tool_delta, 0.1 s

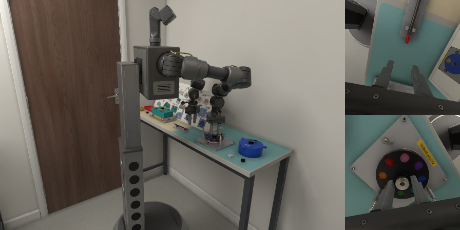R 288 566 1400, 0 100 -1, -98 0 -19, 35. L 149 548 1546, 0 100 0, 74 0 67, 39. Base. Camera 639, 0 30 95, 100 -1 0

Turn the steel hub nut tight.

R500500500500500438500 L500500500 B500500500
